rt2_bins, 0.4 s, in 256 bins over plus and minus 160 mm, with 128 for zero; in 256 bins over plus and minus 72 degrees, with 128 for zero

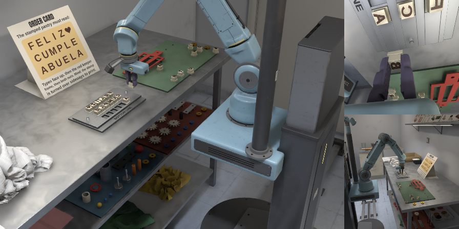R 491 145 925, 1 0 -100, 100 1 1, 17. Base. Camera -457 1304 1739, 46 -70 -55, -84 -54 -1

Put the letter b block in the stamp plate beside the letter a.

0 121 181 126 128 128 128 220 128 128 128
